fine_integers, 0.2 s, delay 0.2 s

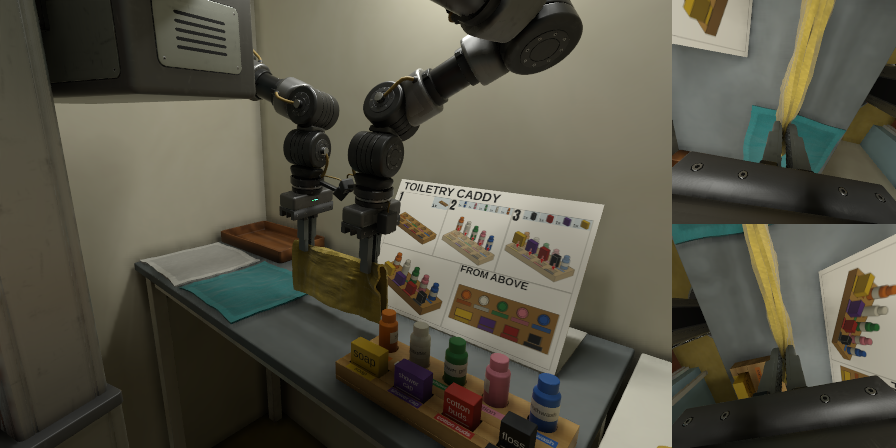R 354 -236 945, 6 8 -100, 96 -27 4, 7. L 404 -65 945, 6 8 -100, -96 26 -3, 7. Camera -291 -528 1219, 84 47 -27, 49 -87 -1
35384,-23618,94520,-24744,-18871,-1444,731,40402,-6517,94520,-18538,24226,417,721

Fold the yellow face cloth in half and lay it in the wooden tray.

40002,-23918,97969,-24569,-18829,-2736,642,44969,-6878,98054,-18010,23577,515,545
